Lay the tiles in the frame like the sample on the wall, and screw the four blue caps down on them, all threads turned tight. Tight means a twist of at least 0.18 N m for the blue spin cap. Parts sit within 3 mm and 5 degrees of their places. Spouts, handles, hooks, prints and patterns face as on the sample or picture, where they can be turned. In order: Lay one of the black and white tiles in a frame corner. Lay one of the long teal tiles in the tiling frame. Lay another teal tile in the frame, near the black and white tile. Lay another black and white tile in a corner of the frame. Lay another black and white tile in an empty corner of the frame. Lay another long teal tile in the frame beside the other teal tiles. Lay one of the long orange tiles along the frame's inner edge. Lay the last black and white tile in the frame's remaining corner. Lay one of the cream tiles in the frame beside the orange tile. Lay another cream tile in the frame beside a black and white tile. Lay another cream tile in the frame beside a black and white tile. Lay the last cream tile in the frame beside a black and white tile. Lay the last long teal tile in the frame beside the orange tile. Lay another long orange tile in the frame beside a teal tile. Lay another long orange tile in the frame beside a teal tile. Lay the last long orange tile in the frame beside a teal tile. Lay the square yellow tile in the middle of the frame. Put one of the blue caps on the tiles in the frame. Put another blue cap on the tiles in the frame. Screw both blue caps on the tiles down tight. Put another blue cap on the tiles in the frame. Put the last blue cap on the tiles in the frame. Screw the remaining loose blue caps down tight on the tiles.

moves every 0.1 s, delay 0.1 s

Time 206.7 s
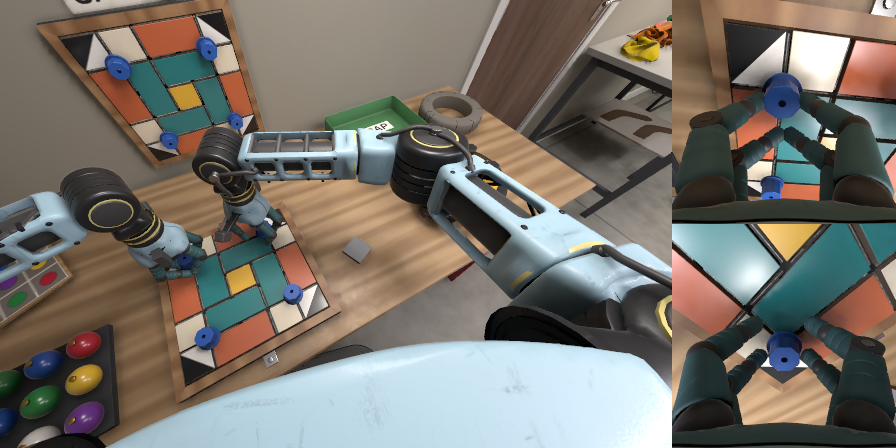C557 R454619319500600500404500527037t519473631i519527631m481526631r481474631e531562312 L420619299500600500584500555024t519518631i519478631m481494627r481506627e372555240 E486557

R504499508t500501500 Li498523491
R505499513 Li498523491
R506499518 Li498523491
R506499519t500502500i500499500m500498500r500502500 Li498523491
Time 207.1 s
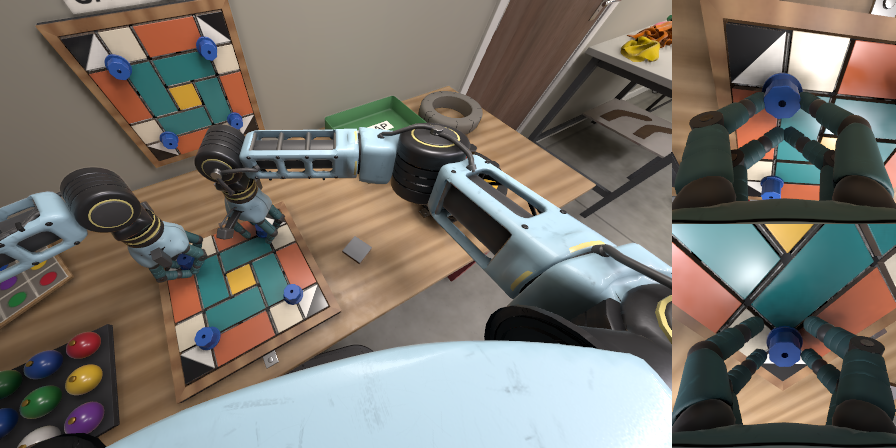C557 R455619321500600500404500527036t519474631i519526631m481526631r481474631e531562312 L420619299500600500584500555024t519518631i519478631m481494627r481506627e372555240 E486557

R505499517t500506500i500490500m500495500r500510500 Li498523491
R504499512r500507500 Li498523491
R503499507t500506500i500495500m500495500 Li498523491
Rt500501500i500501500m500495500r500505500 Li498523491
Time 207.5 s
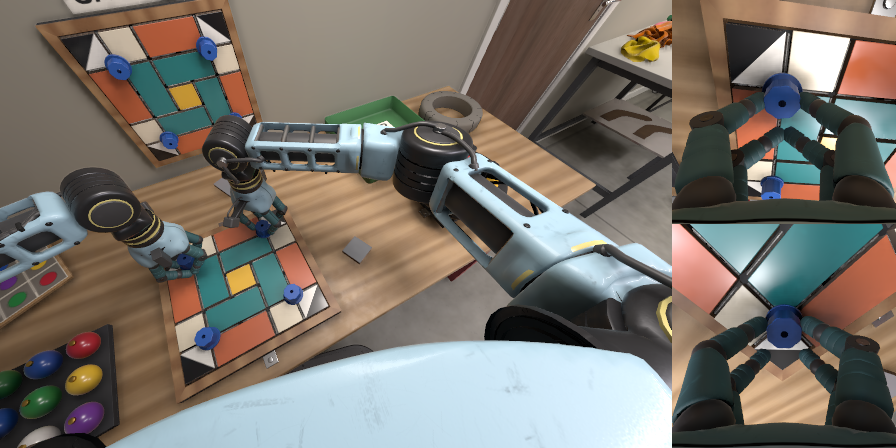C557 R456619326500600499404500527027t519478631i519522631m481523631r481480631e532562312 L420619299500600500584500555024t519518631i519478631m481494627r481506627e372555240 E486557

Rm500495500 Li498523491
Rt500503499i500495499m500498499r500503499 Li498523491
Rt500506498i500489497m500494498r500505498 Li498523491
Ri500490497 Li498523491
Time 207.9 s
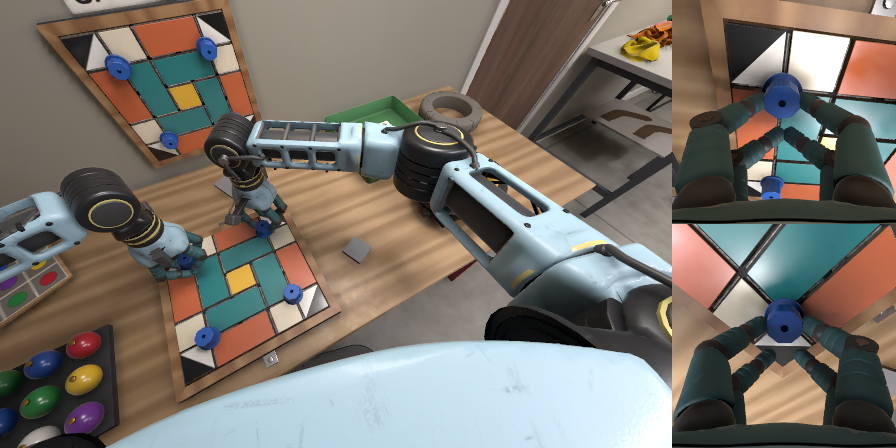C557 R457619327500600500404500527027t519479631i519522632m481518631r481484631e532562312 L420619299500600500584500555024t519518631i519478631m481494627r481506627e372555240 E486557

Rt500507498r500504498 Li498523491
R504500498500516500500 L499501498500515500500t500489497i498520493m500503499r500497499
R507500497500540500500 L495500496500539500500t500490497i498517494m500501500r500499500e499496496
R510500494500562500500 L491500495500561500500t500492498i498516495m500499501r500501501e498494493
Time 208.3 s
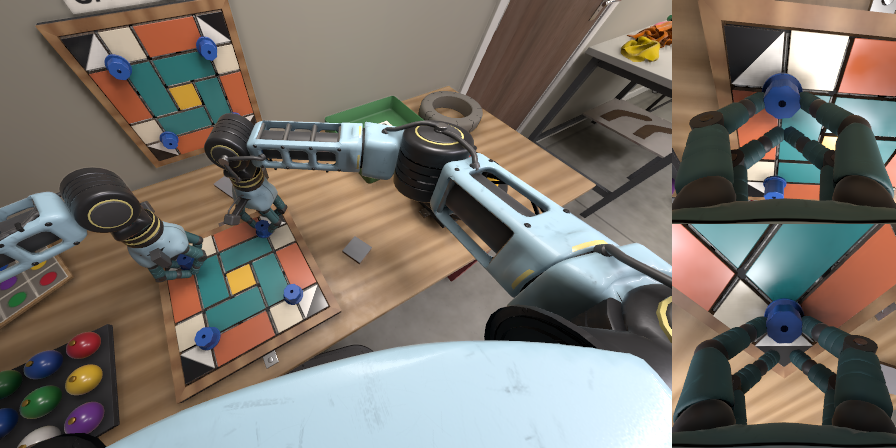C557 R457619327500600500406500534025t519480631i519521631m481513629r481488629e532562312 L419619299500600500587500549024t519518631i519478631m481494627r481506627e372555240 E486557

R510500492500575500500e508508501 L489500496500574500500i498514496m500498501r500502501
R509500489500580500500e508511500 L488500499501580500500t499493498i498513496m500497501r500503501
R507500488500582500500e506512499 L488501502501581500500i498512496
R504500487500582500500e503512498 L489501505501582500500i499512496m500497500r500503500
